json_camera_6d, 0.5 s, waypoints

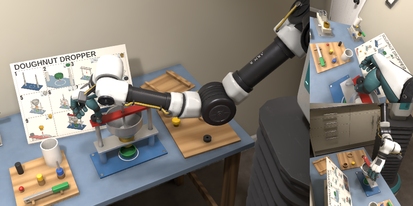R -210 44 1204, 6 78 63, -86 -28 42, 54, tips 9 8 124, 21 76 125, 4 77 126, -13 77 122, -28 79 110. Base. Camera 1000, -5 -77 -63
{"arm": {"position": [-0.210, 0.044, 1.204], "rotation": [-0.503, 0.566, -0.653, -0.862, -0.278, 0.423], "gripper": 0.054, "thumb": [0.009, 0.008, 0.124], "index": [0.021, 0.076, 0.125], "middle": [0.004, 0.077, 0.126], "ring": [-0.013, 0.077, 0.122], "little": [-0.028, 0.079, 0.110]}, "base": [0.000, 0.000, 0.000]}

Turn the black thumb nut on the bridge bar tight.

{"arm": {"position": [-0.216, 0.024, 1.230], "rotation": [-0.505, 0.564, -0.654, -0.862, -0.282, 0.422], "gripper": 0.043, "thumb": [0.017, 0.019, 0.124], "index": [0.021, 0.076, 0.125], "middle": [0.004, 0.077, 0.126], "ring": [-0.013, 0.077, 0.122], "little": [-0.028, 0.079, 0.110]}, "base": [0.000, 0.000, 0.001]}
